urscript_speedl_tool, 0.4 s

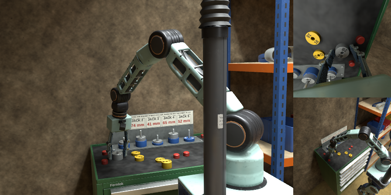R -146 412 1203, -11 98 17, -86 -1 -51, 62. Base. Camera 440, 0 13 99, 100 3 0

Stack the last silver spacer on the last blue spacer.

speedl(in_tool([0.003, 0.001, -0.002, 0.00, 0.00, 0.00]), a=5)
rq_move(184)
set_base([0.000, 0.000, 0.000])
